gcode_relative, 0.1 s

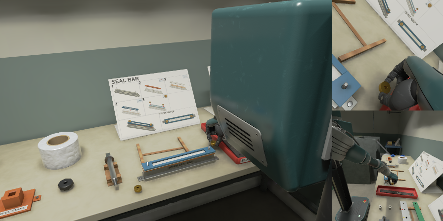R 530 -137 38, 0 1 -100, 95 32 0, 9, tips 15 30 124, 15 64 125, 7 44 64, -10 41 57, -21 41 52. Camera -214 289 526, 89 -27 -37, -31 -95 -5

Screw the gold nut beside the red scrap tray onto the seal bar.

G91 G1 X-2.3 Y1.0 Z16.2 A0.0 B0.0 C0.0 S0.0
M100 (middle) 0.0 1.0 -0.5
